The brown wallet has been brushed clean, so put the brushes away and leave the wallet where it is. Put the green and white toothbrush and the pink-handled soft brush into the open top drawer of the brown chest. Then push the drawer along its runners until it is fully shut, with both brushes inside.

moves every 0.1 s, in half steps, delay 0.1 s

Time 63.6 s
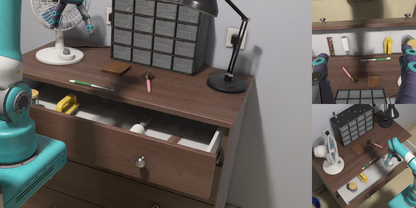C527 R444580528500600500407500537106t500437622i510562623m490562623e419533468

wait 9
R500502502500502500500t500501500i500499500m500499500
R499512516500510500500t500509500i500491500m500491500
R500524535500520500500t500512500i500488500m500488500
R499534549500528500500t500511500i500489500m500489500
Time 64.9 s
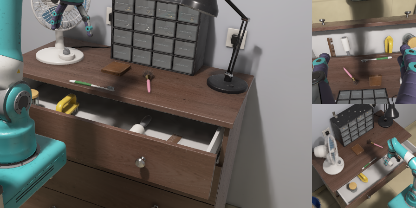C527 R444583532500600500411500545097t500444623i510555624m490555624e420534471

R500540557500532500500t500509499i500490499m500490499
R500542557500534500500t500507499i500490497m500490497
R500544557502536500500t500506499i500489494m500489494
R498544557502536500500t500506499i500487489m500487489
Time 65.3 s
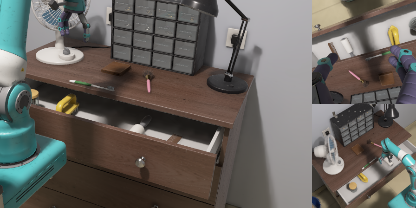C527 R444592545500600499425500566074t500454622i510542621m490542621e423537482

R498544555502534500500t500507496i500488488m500488488
R500546555502534498500t500507493i500489491m500489491
R500546553500536498500t500508490i500490495m500490495
R499548551500536500500t500511489i500490498m500490498
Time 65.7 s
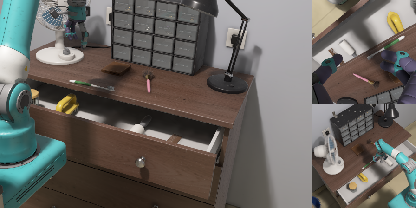C527 R444602557500600499446501584051t500462616i510527610m490527610e425542494

R499548551502534500500t500510492i500495499m500495499
R499548551502534500500t500507496i500495500m500495500
R499550549502536500500t500505499i500496500m500496500
R500552547502536500500t500505500
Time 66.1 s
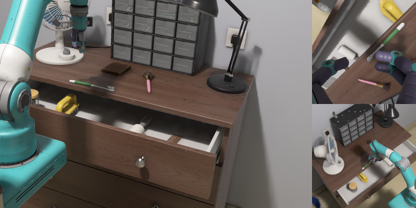C527 R443614568500600499470501595034t500473608i510521609m490521609e427549505

R500552547502534500500t500506500i500500499m500500499
R500552545500534500500t500508499i500499499m500499499
R500554545500534498500t500503500i500499500m500499500
R498556542502536498500t500502499i500497500m500497500
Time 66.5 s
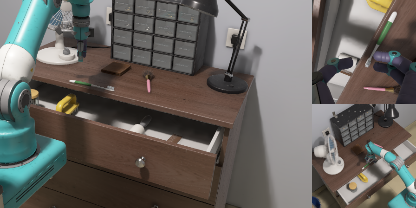C527 R443625578500600499496501600025t500480608i510519608m490519608e428558515

R499556540502536500500t500505497i500493498m500493498
R499556538502534500500t500501500i500499500m500499500
R499554536502532500500t500500501i500502501m500502501
R501544529500524500500
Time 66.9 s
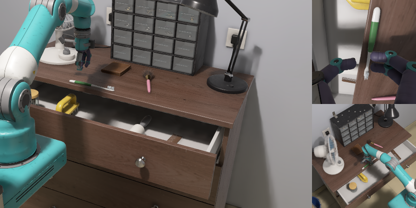C527 R443638586500600500523500597021t500481607i510516608m490516608e429570523

R501530518500516500500
R501516508502510500500
hold
hold
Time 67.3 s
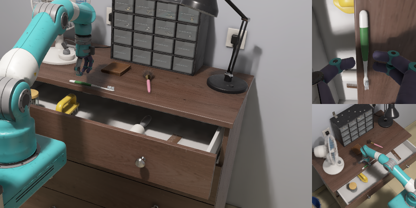C527 R443642589500600500531500595024t500481608i510519609m490519609e430574525

R502522500
R504544499500502500500
R506544499
R504536499
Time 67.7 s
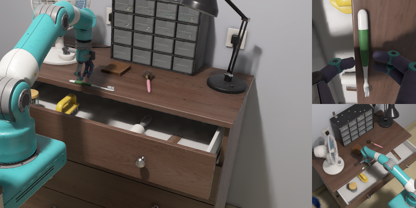C527 R444649589500600500532500595024t500481608i510519609m490519609e430576526

R500532500
R500526500
R500514500
hold
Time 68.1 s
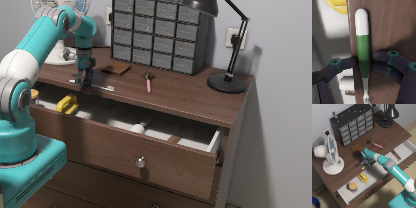C527 R444654589500600500532500595024t500481608i510518609m490518609e430578527

Rt500505500i500495500m500495500
hold
hold
Rt500503501i500496501m500496501
Ri500496501m500496501
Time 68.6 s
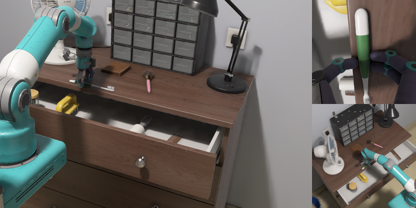C527 R444654589500600500532500595015t500485607i510514608m490514608e430578527

Rt500497501i500496501m500496501
Ri500500501m500495500
Rt500502499i500498499m500498499
Rt500510495i500494497m500495497
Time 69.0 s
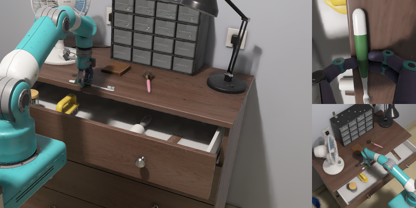C527 R444654589500600501532500595013t500484608i510512609m490511609e430578527

Rt500515491i500490494m500492494
Rt500515491i500489494m500490494
Rt500514492i500488494m500489494
hold
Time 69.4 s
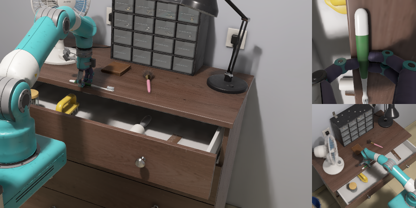C527 R444654589500600500532500595009t500488606i510511608m490510608e430578527

hold
R500490498
R501476496
R504460487
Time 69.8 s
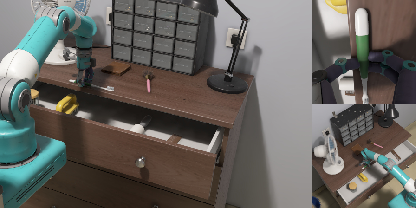C527 R444653589500600500532500595009t500488607i510511608m490510608e430578527

R506452477
R506454477
R506462481
R504480489
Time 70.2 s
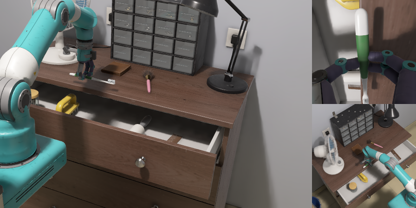C527 R445643584500600501532500595009t500488607i510511608m490510608e431568522

hold
R500500500
hold
R499500496
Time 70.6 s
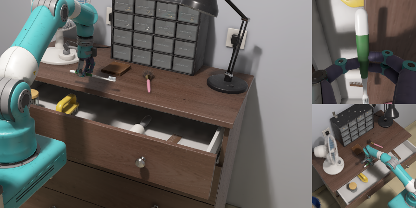C527 R445642583500600500532500595009t500488607i510511608m490510608e431568521

R500498480500500498500
R499496459502502498500
R498498445504504499500
R499504437507504497500
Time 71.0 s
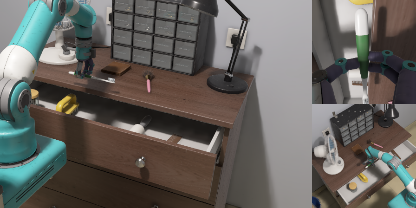C527 R445641577501600502533498595009t500488607i510511608m490510608e430562518

R501518437507504497500
R505536442507504497500
R507562463507504497500
R509584483507504497500
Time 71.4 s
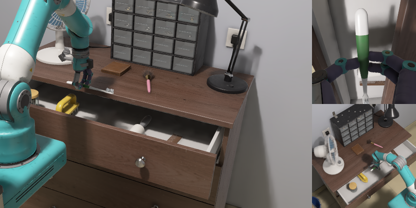C527 R446649564503600508536491593009t500488607i510511608m490510608e430553509

R511598498507502497500i500487493m500488494
R509600506
R506600511
R507598516
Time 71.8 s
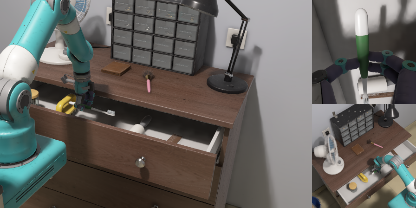C527 R448671565505599510537489592009t500488607i510511608m490510608e433564519

R510588524502500500500
R511574528
R508558522
R506542513
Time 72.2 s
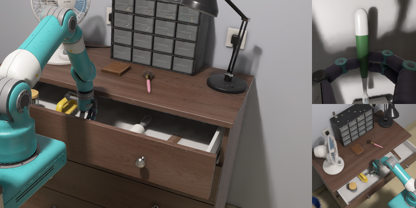C527 R450688570504599511537488592009t500488607i510511608m490510608e436579526

R503530507
R502524502
R500514500
hold
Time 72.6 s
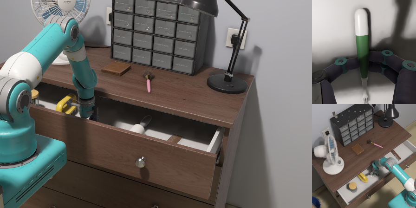C527 R450693571504599511537488592009t500488607i510511608m490510608e437583528

R500500500
hold
Rt500510495i500490495m500491495
Rt500503498i500496498m500497498
Rt500499500i500501500m500501500
Rt500498500i500502500m500502500
Rt500497500i500503500m500503500
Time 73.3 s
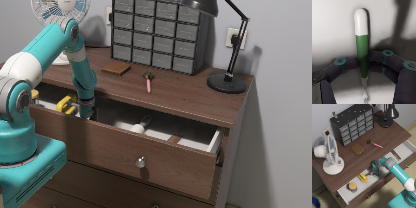C527 R450693571504599511537488592012t500486607i510513609m490512609e437584528

Rt500496501i500504500m500504500
Rt500495501i500504500m500505500
Rt500494502
Rt500494502
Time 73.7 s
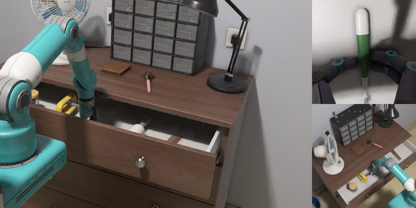C527 R450693571504599511537488592019t500483607i510517609m490516609e437584528

Rt500495502
Rt500495502
hold
Rt500496503
hold
Rt500497503
R498498498t500496503i500501500m500501500
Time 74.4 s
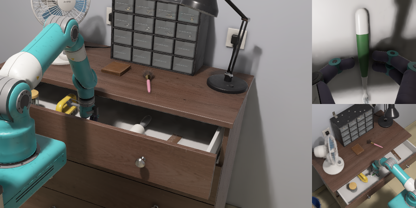C527 R450693571504599511537488592023t500480607i510517609m490518609e437583528

R496478491
R493450482
R490422476500502500500t500502499
R491404472500504500500t500503498
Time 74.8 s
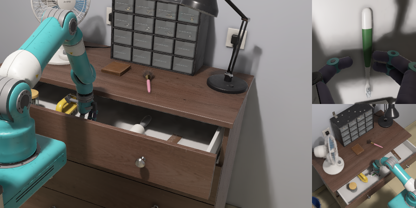C527 R449683567504599512537488592027t500477610i510518609m490518609e435573524

R497398473504512501500
R505398474510520502500t500502499
R512400478513526504500
R517402483513532504500
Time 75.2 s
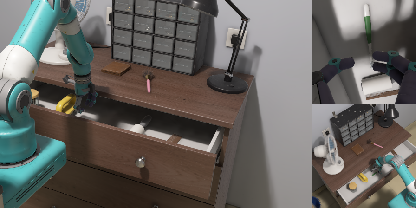C527 R450660562505598518549482585025t500480608i510518609m490518609e433555510

R524412490513534504500
R531424500515532507500
R537436509515530509500
R545448519517532507500
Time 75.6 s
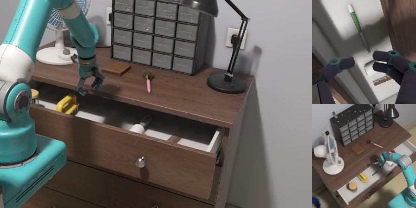C527 R456643562506596528570476568024t500480608i510518609m490518609e433546499

R556464529517532507500
R564478538517530509500
R573490548516530511500
R575500555516530511500
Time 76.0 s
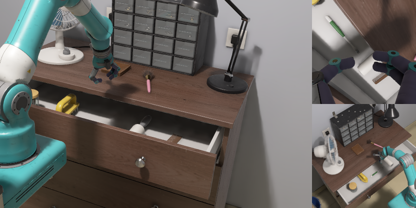C527 R468637569507593537584475549024t500480608i510518609m490518609e436547499

R579506559516530511500
R583508560518530511500
R583508560518530513500
R581508560518530513500
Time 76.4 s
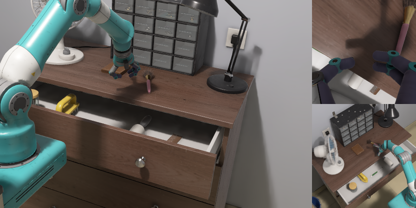C527 R488638583507588547596480522024t500480608i510518609m490519609e449561508

R573508556518526513500
R568508551516524511500
R554506540513518508500
R535504529509512506500
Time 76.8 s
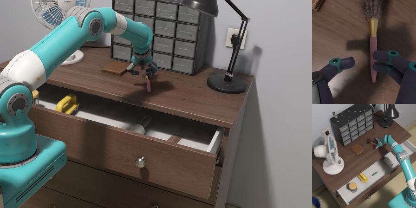C527 R502640594508583555599488503024t500480608i510518609m490519609e458576513

R518502515506506503500
hold
hold
hold
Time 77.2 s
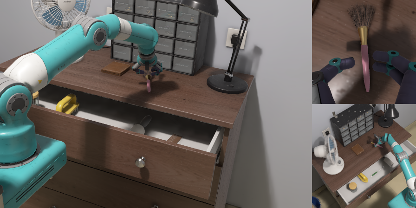C527 R504640596508582557599490500024t500480608i510518609m490519609e459579514

R503516507498500500500
R504534511
R504538513498498498500
R502534513498498498500
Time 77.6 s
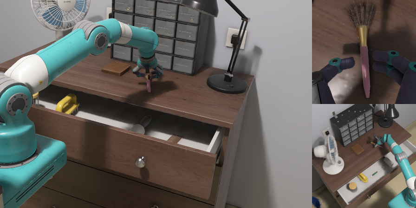C527 R505645598509583556599489500024t500480608i510518609m490519609e460583515

R502528511
R502524511
R500520510
R501518508
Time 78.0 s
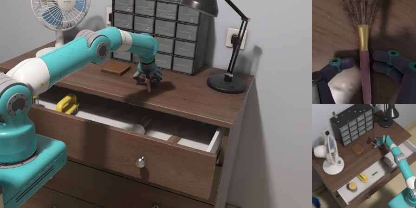C527 R505651600509583555599489501024t500480608i510518609m490519609e460592518

R501512504
hold
hold
Rt500504500i500496500m500496500
Rt500505500i500495500m500495500
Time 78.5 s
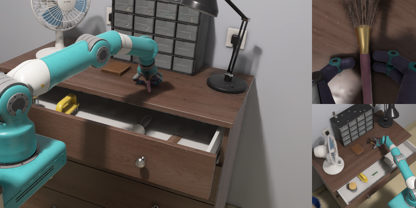C527 R505652601509583556599489501024t500480608i510518609m490519609e461594518

Ri500495500
Rt500504500i500495500m500495500
Ri500495500m500495500
Rt500503500i500495500m500495500
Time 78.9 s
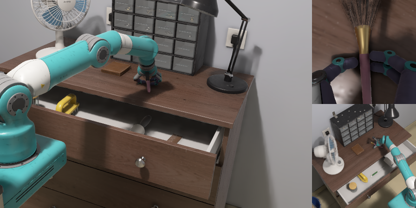C527 R505652601509583556599489501015t500485608i510513609m490514609e461594518

Rt500503500i500495500m500495500
Rt500499499i500499500m500499500
Rt500505496i500496497m500496497
Rt500511492i500491494m500491495
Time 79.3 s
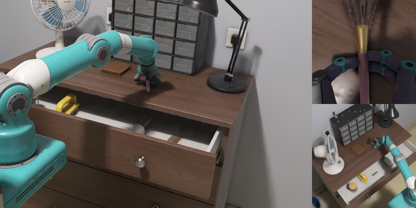C527 R505652601509583556599488501011t500485609i510510610m490511609e461594518

Rt500516489i500488492m500488492
Rt500513492i500489493m500490494
Rt500511494i500490495m500492496
hold
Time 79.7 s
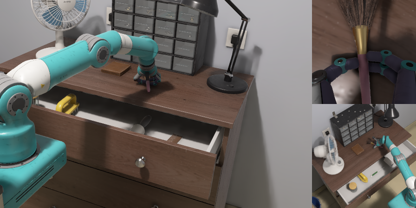C527 R505652601509583556599489501008t500487607i510510609m490510608e461594518

hold
R500488500
R498474500
R489460492
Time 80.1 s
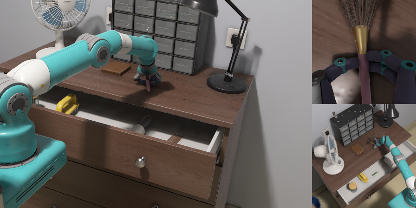C527 R505651601509583556599488501008t500487608i510510609m490510609e460592518

R482450485
R482452485
R484464487
R491480492
